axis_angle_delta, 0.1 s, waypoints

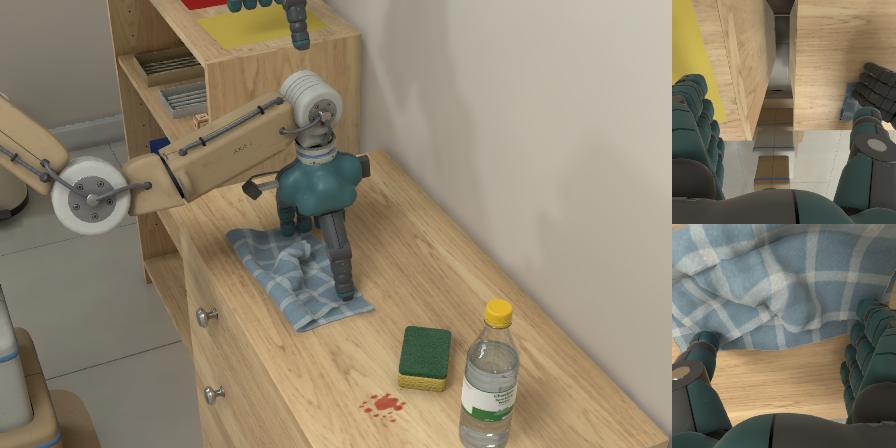R 604 -381 27, 10 1 -100, 14 99 2, 154, tips 0 -91 180, 43 88 183, 14 88 183, -14 88 183, -43 88 183. L 657 -68 288, 0 0 -100, 1 -100 0, 156, tips 0 97 180, 43 -93 183, 14 -93 183, -14 -93 183, -43 -93 183. Camera 92 -1513 940, 35 74 -57, 91 -42 0

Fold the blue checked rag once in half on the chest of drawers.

right position: 0.0 -0.1 -0.3; rotation: -0.59 0.74 -0.33 0.2; gripper: 15.6; thumb: 0.0 -1.1 -0.3; index: 0.0 1.1 -0.3; middle: 0.0 1.0 -0.3; ring: 0.0 1.0 -0.3; little: 0.0 1.0 -0.3
left position: 0.0 0.0 0.0; rotation: 0.31 0.83 -0.46 0.3
